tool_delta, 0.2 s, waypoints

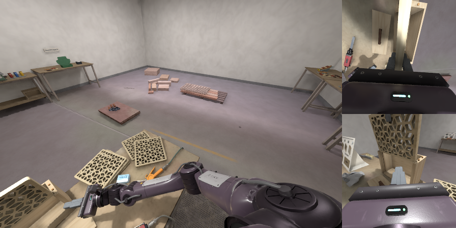R -443 609 180, -98 9 -17, -18 -9 98, 0. L -611 474 119, -12 99 6, -85 -13 51, 18. Base. Camera 829, 0 57 82, 100 0 0

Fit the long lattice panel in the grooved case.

R500501500 L498513504509502500482 B500500500
